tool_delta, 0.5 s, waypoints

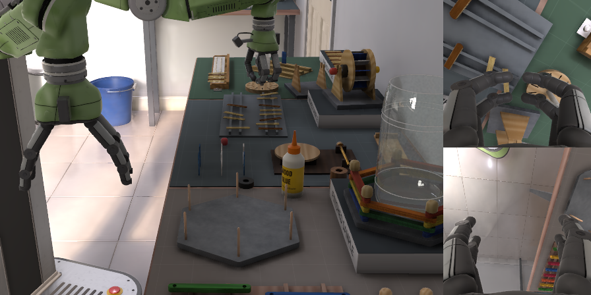R -222 374 793, 0 100 0, 99 0 11, 126, tips 18 -74 147, 18 74 147, -18 74 147, -18 -74 147. L 108 458 1565, -1 100 0, -40 -1 91, 12, tips 18 14 131, 18 -14 131, -18 -15 131, -18 14 131. Base. Camera 503, 0 39 92, 100 1 0

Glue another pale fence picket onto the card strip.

R500500500 L484478533501499498501t500501500i500499500m500500500r500500500 B500500500
